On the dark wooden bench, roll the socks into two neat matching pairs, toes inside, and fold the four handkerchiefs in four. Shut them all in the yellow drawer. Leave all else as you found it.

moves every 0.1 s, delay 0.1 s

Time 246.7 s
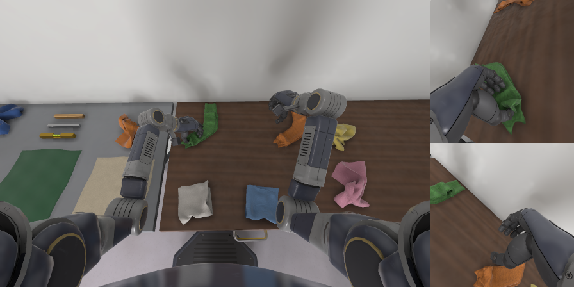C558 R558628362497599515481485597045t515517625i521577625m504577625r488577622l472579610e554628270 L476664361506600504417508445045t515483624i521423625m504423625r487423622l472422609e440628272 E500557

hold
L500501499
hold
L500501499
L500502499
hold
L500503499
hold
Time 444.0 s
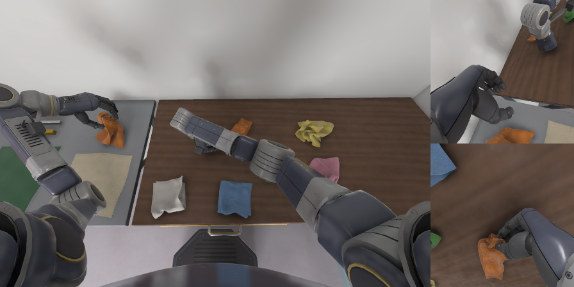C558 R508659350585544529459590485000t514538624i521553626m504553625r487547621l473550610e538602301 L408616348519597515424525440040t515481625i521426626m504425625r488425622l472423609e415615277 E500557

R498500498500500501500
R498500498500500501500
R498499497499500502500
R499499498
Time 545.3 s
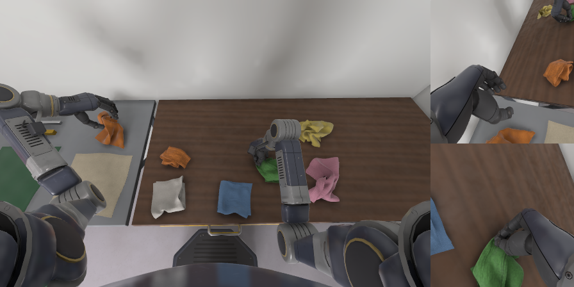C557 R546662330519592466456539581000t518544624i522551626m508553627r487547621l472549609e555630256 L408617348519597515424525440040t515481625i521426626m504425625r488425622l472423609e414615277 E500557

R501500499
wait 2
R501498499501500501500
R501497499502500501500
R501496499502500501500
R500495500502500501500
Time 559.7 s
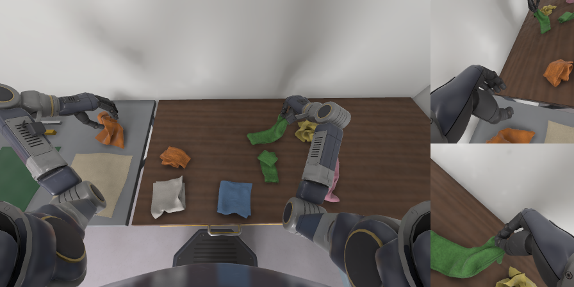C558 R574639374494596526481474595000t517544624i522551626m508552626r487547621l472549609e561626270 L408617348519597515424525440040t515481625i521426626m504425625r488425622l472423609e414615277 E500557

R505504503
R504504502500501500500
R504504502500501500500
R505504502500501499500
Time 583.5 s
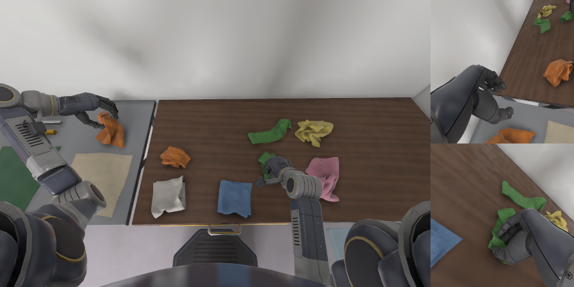C557 R554663317500600503499497600015t515531624i521562625m504558625r487559622l472562610e549625213 L408617349520597515424525440040t515481625i521426626m504425625r488425622l472423609e414615278 E500557

R501502499i500496500m500496500r500494500l500494500
Rt500505500i500496500m500495500r500494500l500494500
R501503499t500506499i500495500m500495500r500494500l500494499
Rt500507499i500495500m500495500r500494499l500494499
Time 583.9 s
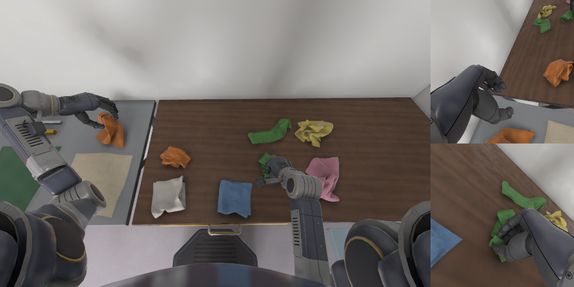C557 R554663317500600503499497600004t515535625i521557625m504552625r487551622l472555609e549625213 L408617348519597515424525440040t515481625i521426626m504425625r488425622l472423609e414615278 E500557

Rt500506500i500495500m500495500l501494500
Ri500495500m500495500
Rt500502500i500494500m500498500
Rt500502499i500493499m500500499
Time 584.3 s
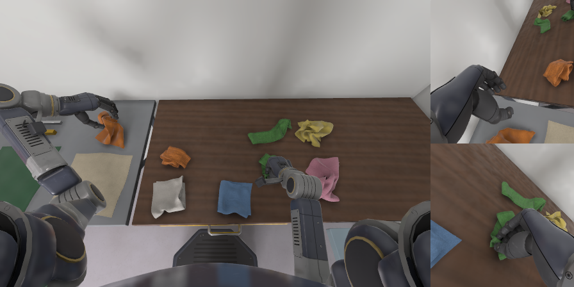C557 R554663317500600503499497600000t515536626i521553626m504550626r487547621l473549610e549625213 L408617348520597515424525440040t515481625i521426626m504425625r488425622l472423609e414615278 E500557

Rt501513496m501496498
Rt502528489i499488494m501491496
Rt505541479i498481490m501487494
R500504498t505544476i497478489m501486493
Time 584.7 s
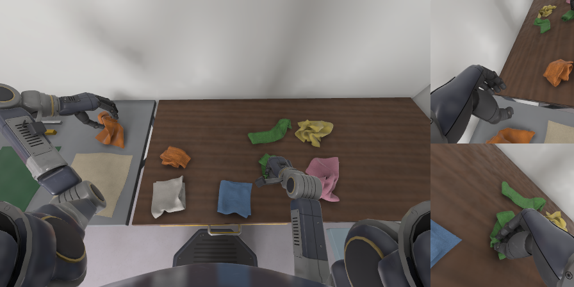C557 R555663317500600503499497600000t516538625i522552626m505550626r487547621l473549609e549625213 L408617348520597515424525440040t515481625i521426626m504425625r488425622l472423609e414615278 E500557

hold
R500504498t505543476
Ri497477488
hold
R501503498
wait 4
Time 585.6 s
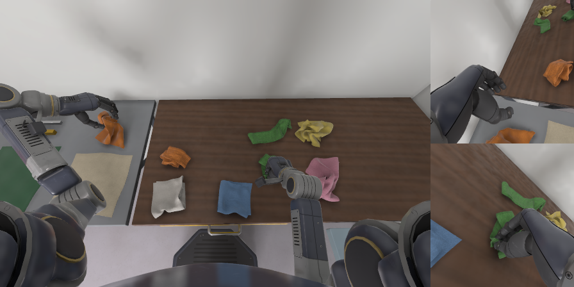C557 R554663317500600503499497600000t516538625i522552626m505550626r487547621l473549609e549625213 L408617348519597515424525440040t515481625i521426626m504425625r488425622l472423609e414615278 E500557

R500504498
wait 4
R501503498
hold
hold
R500502498
R500500498
R501498498
R501496499
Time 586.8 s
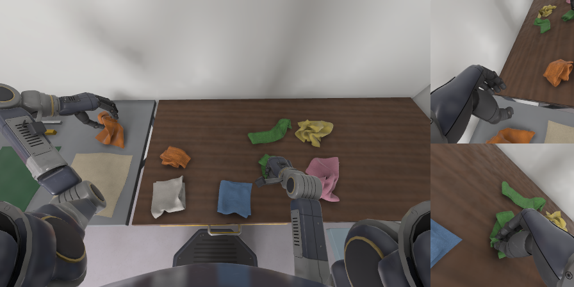C557 R554663317500600503499497600000t516538625i522552626m505550627r487547621l473549609e549625213 L408617348519597515424525440040t515481625i521426626m504425625r488425622l472423609e414615278 E500557

R501494499
R500493499
R500492499
R501491499
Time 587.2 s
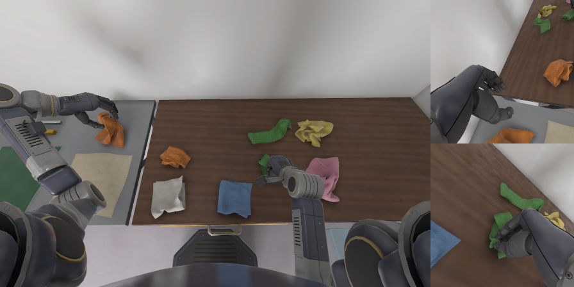C557 R554660317500600503499497600000t516538625i522552626m505550627r487547621l473549609e549625214 L408616348519597515424525440040t515481625i521426626m504425625r488425622l472423609e414615278 E500557

R501490499
R501489500
R500488499
R500487499
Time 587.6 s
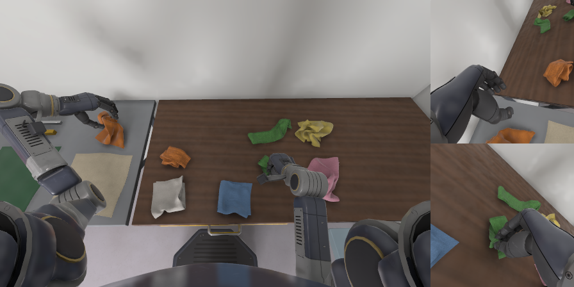C557 R554655317500600503499497600000t516538625i522552626m505550627r487547621l473549609e549626215 L408617348519597515424525440040t515481625i521426626m504425625r488425622l472423609e414615277 E500557

R501486499
R501485500
R501484500501500500500
R500484500502500500500
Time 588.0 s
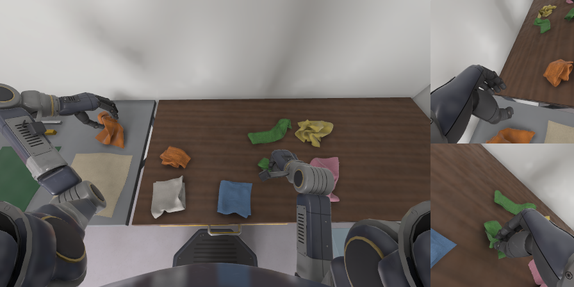C557 R554648317500600503499497600000t516538625i522552626m505550627r487547621l473549609e550627217 L408617348519597515424525440040t515481625i521426626m504425625r488425622l472423609e414615278 E500557

R500484502503500500500
R500483504503500500500
R500483506502500501500
R500483508503500501500
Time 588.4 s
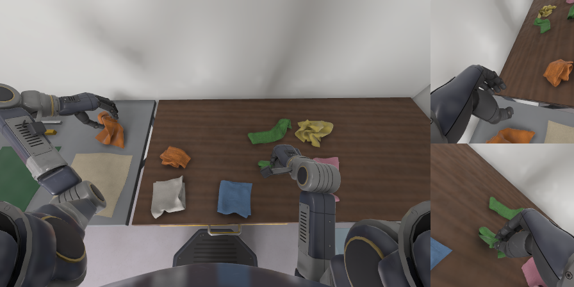C557 R554641319500600507499493600000t516538625i522552626m505550627r487547621l473549609e550628221 L408617348519597515424525440040t515481625i521426626m504425625r488425622l472423609e414615278 E500557

R500485508503500500500
R500486507502500500500
R500486508502500500500
R500487508502500500500
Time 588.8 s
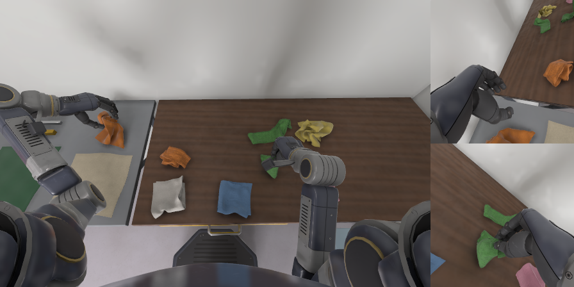C557 R554635323500599511499489599000t516538625i522552626m505550627r487547621l473549609e551630228 L408617348519597515424525440040t515481625i521426626m504425625r488425622l472423609e414615277 E500557

R499488507502500500500
R500489506
R500490506502500500500
R500492505
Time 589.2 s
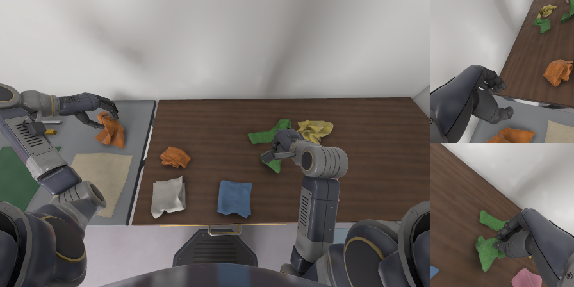C557 R553630326500599513499487599000t516539625i522552626m505550627r487547621l473549609e552631233 L408617348519597515424525440040t515481625i521426626m504425625r488425622l472423609e414615277 E500557

R500492505
R501493504501500500500
R501496502
hold
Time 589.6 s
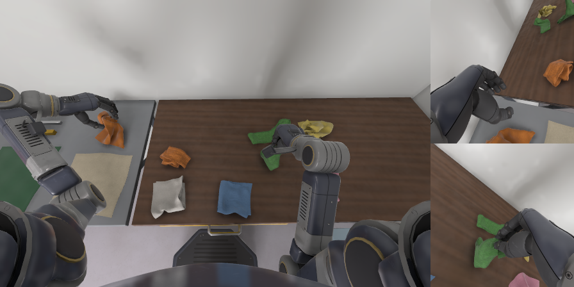C557 R553627328500599515499485599000t516539625i522552626m505550627r487547621l473549609e552631237 L408617348519597515424525440040t515481625i521426626m504425625r488425622l472423609e414615277 E500557

hold
hold
hold
R500496499501500500500
R500492499
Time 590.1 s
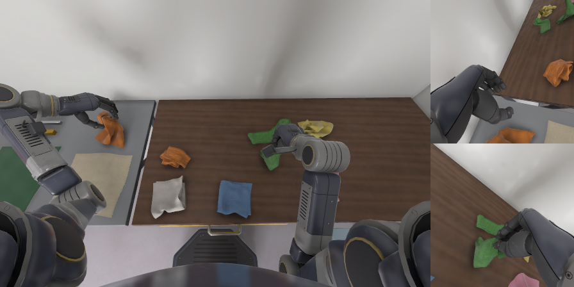C557 R553627328500599515499485599000t516539625i522552626m505550627r487547621l473549609e552631237 L408617348519597515424525440040t515481625i521426626m504425625r488425622l472423609e414615277 E500557

R499491499502499501500
R499491499502499501500
R500490499502499500500
R499488500502499500500
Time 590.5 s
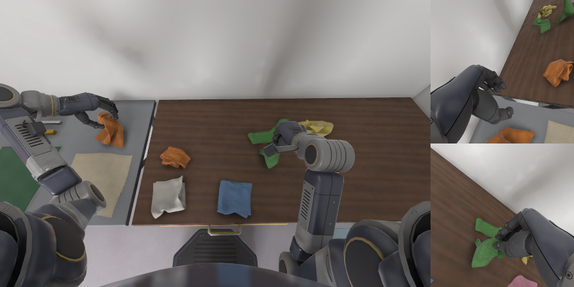C557 R553623329499598518498482598000t516539625i522552626m505550627r487547621l473549609e553631239 L408617348519597515424525440040t515481625i521426626m504425625r488425622l472423609e414615277 E500557

R498487500503499500500
R498487500503499500500
R497486501503499500500
R497484501503498501500
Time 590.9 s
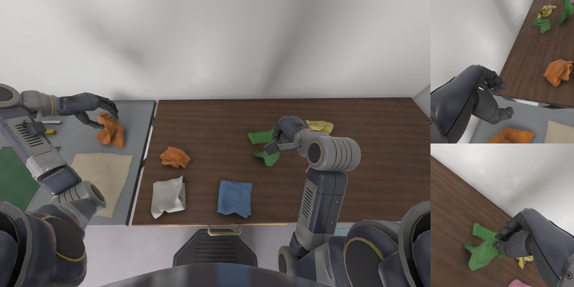C557 R551617329499598522497478597000t516539625i522552626m505550627r487547621l473549609e553631243 L408617348519597515424525440040t515481625i521426626m504425625r488425622l472423609e414615277 E500557

R496484502503498501500
R496483503504498500500
R495482502504498500500
R494482502505498500500
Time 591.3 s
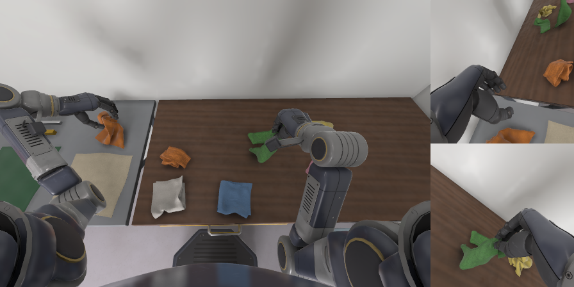C557 R549609331498596527494473596000t516539625i522552626m505550627r487547621l473549609e554631250 L408617348519597515424525440040t515481625i521426626m504425625r488425622l472423609e414615277 E500557

R493482504505498501500
R493482504504498501500
R493483505504498500500
R492483505504498500500
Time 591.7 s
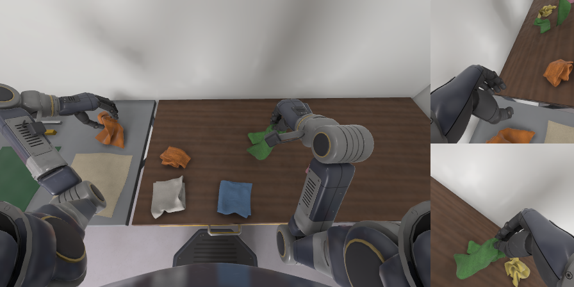C557 R546602334496594534491466594000t516539625i522552626m505550627r487547621l473549609e554630257 L408617348519597515424525440040t515481625i521426626m504425625r488425622l472423609e414615277 E500557

R491484506503497501500
R491484507502497501500
R491485508502498500500
R490486508502498500500
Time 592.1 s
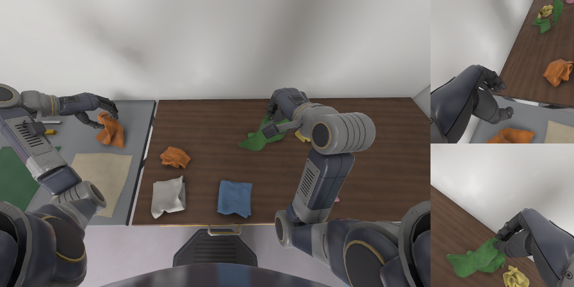C557 R541595337495593537488463592000t516539625i522552626m505550627r487547621l473549609e554628266 L408617348519597515424525440040t515481625i521426626m504425625r488425622l472423609e414615277 E500557

R489488508502498501500
R489488508502498501500
R490489508502498500500
R490491507502499500500
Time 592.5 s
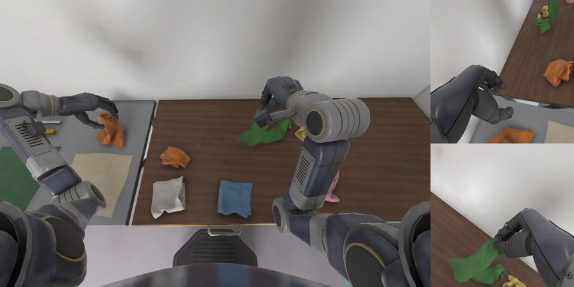C557 R536590341493592539485460591000t516539625i522552626m505550627r487547621l473549609e553625274 L408617348519597515424525440040t515481625i521426626m504425625r488425622l472423609e414615277 E500557

R491492507502499501500
R492492507502499501500
R493493506502499500500
R493494505502499500500
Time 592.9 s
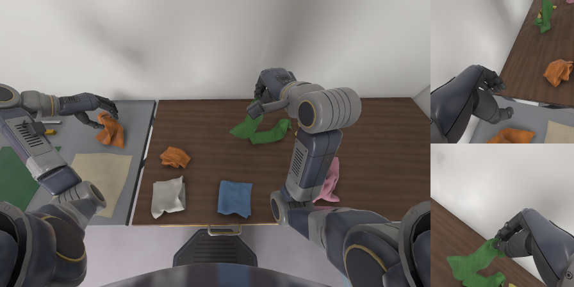C558 R532586345492591541484458589000t516539625i522552626m505550627r487547621l473549609e552623278 L408617348519597515424525440040t515481625i521426626m504425625r488425622l472423609e414615277 E500557

R494495505
R494495505501499500500
R495496504501498500500
R496497503
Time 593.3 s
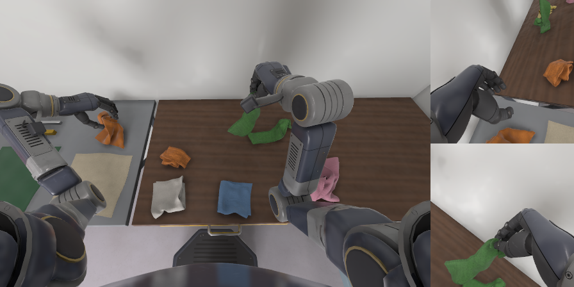C558 R529585348491590542482457588000t516539625i522552626m505550627r487547621l473549609e551622280 L408617348519597515424525440040t515481625i521426626m504425625r488425622l472423609e414615277 E500557

R498497501
hold
R501500499
hold
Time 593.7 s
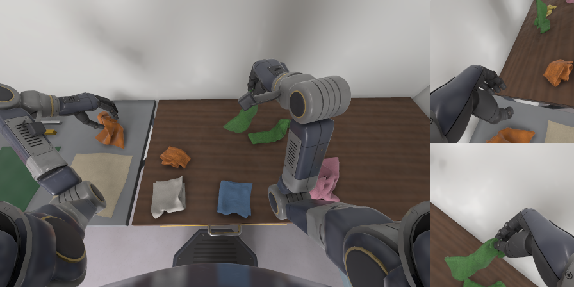C558 R528584348491590543482457588000t516539625i522552626m505550627r487547621l473549609e551621281 L408617348519597515424525440040t515481625i521426626m504425625r488425622l472423609e414615277 E500557

hold
hold
hold
hold
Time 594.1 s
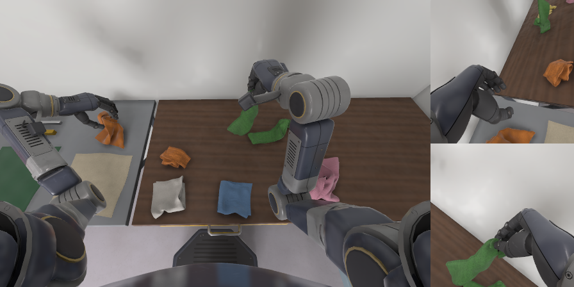C558 R528584348491590543482457588000t516539625i522552626m505550627r487547621l473549609e551621281 L408617348519597515424525440040t515481625i521426626m504425625r488425622l472423609e414615277 E500557

hold
hold
hold
hold
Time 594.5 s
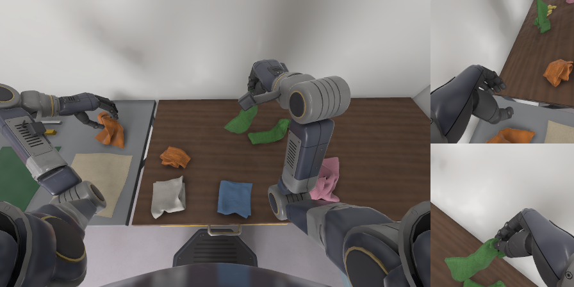C558 R528584348491590543482457588000t516539625i522552626m505550627r487547621l473549609e551621281 L408617348519597515424525440040t515481625i521426626m504425625r488425622l472423609e414615277 E500557

hold
hold
hold
hold
